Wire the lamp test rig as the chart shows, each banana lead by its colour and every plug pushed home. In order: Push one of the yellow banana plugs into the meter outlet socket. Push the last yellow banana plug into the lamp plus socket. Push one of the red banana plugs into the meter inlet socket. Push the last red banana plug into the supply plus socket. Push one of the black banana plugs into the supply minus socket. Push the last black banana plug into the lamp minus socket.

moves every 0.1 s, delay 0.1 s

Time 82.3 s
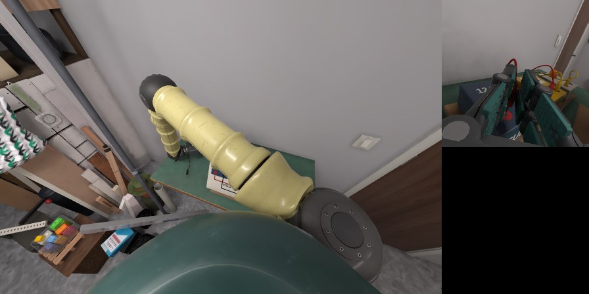C548 R485677406596500528528500404011e452563357 E466549

R500506499
R500504499
R500504500
hold
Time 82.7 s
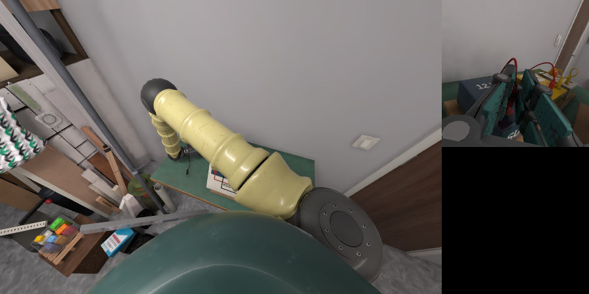C548 R485679406596499528528500404011e452565357 E466549

hold
hold
R500503500
R500506500
R500507501
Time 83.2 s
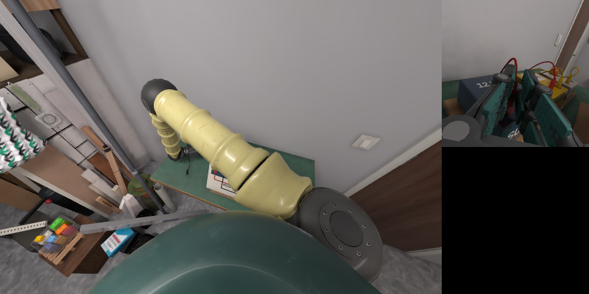C548 R485680406596500528528500404011e452565357 E466549

R500507501
R500509501
R500510501
R500507501
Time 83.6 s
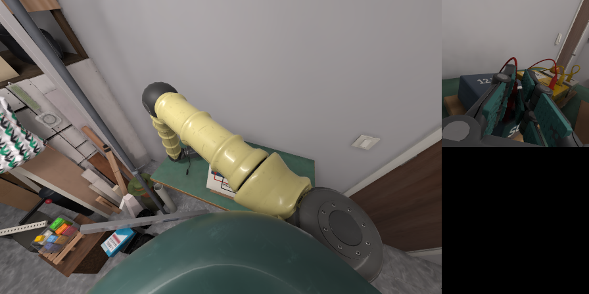C548 R485681406596499528528500404012e452567357 E466549

hold
R500505501
R500503501
R500502500e504495503
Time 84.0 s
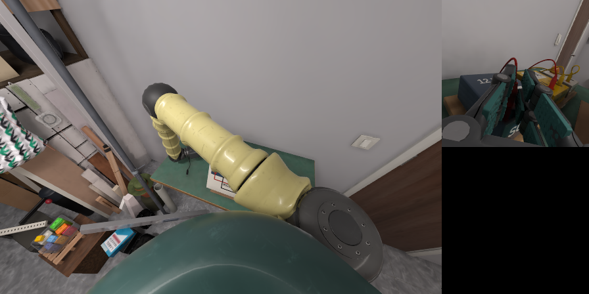C548 R485681406596498528528500404011e451568357 E466549

hold
hold
R500501501500499501516
R500500501
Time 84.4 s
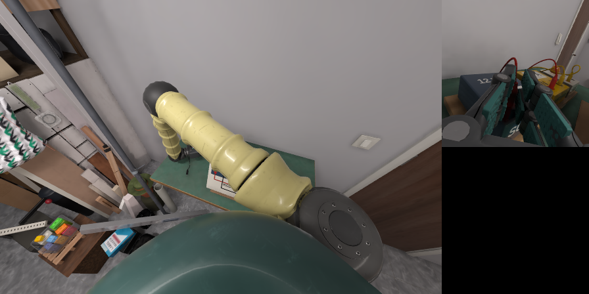C548 R485681406596499528528500404011e452567358 E466549

hold
hold
hold
hold
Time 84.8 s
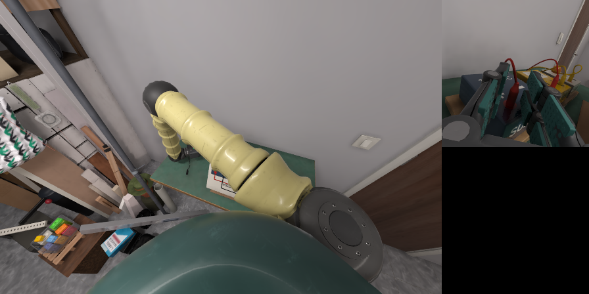C548 R485681406596500529529500404028e452567357 E466549

hold
hold
R494499497
R487498495500501500503
R477496493498500502500
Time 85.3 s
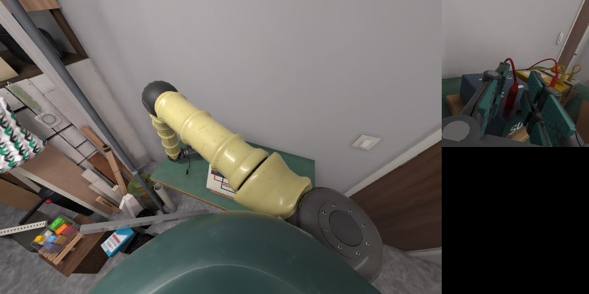C548 R483681405596500529529500404030e451566356 E466549

R469494491496499505504
R461490488493499511500e499473495
R458487486489498517500e507460500
R458485488485496524500
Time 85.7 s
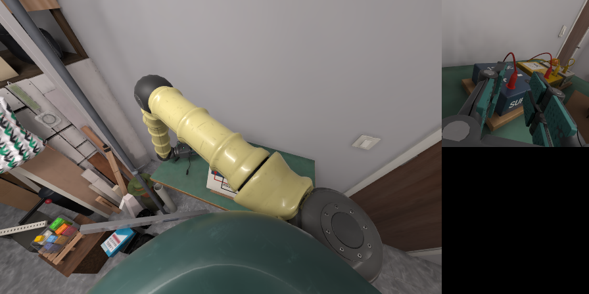C548 R469678401595514530530496405034e450561354 E466549

R460487490482495528504
R464489493481492530500e541444517
R468494497480490532500
R473501501480488532500
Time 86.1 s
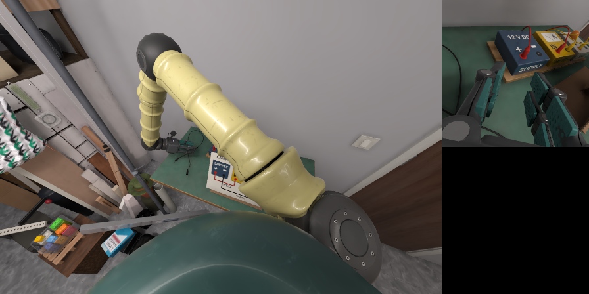C548 R452673397576558529544486411038e461537357 E466549

R476505504482485531503
R477507505484484531500e566483532
R477507505485483532500e571492534
R479511505488482532500e568502532
